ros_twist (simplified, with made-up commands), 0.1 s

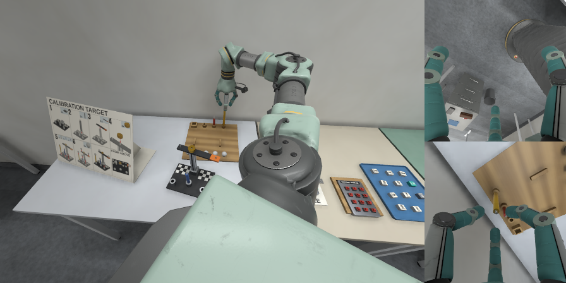R 359 -685 160, 0 0 -100, 54 84 0, 39, tips 0 -27 147, 23 13 146, -24 14 146. L 360 273 430, 0 0 -100, 0 -100 0, 142, tips 0 82 147, 71 -41 147, -71 -41 147. Base. Head -59 48. Camera 65 -69 646, 34 -57 -75, -86 -52 0

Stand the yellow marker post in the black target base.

right_twist: {linear: {x: 0.001, y: 0.003, z: -0.028}, angular: {x: 0.00, y: 0.00, z: 0.00}}
right_gripper: {position: 0.037}
right_thumb: {thumb_x: 0.000, thumb_y: 0.025, thumb_z: 0.000}
right_index: {index_x: -0.015, index_y: -0.011, index_z: 0.000}
right_middle: {middle_x: 0.012, middle_y: -0.009, middle_z: 0.000}
left_twist: {linear: {x: 0.000, y: 0.000, z: 0.000}, angular: {x: 0.00, y: 0.00, z: 0.00}}
left_gripper: {position: 0.142}
left_thumb: {thumb_x: 0.000, thumb_y: 0.000, thumb_z: 0.000}
left_index: {index_x: 0.000, index_y: 0.000, index_z: 0.000}
left_middle: {middle_x: 0.000, middle_y: 0.000, middle_z: 0.000}
cmd_vel: {linear: {x: 0.000, y: 0.000}, angular: {z: 0.00}}
head: {pan: 0.00, tilt: 0.00}
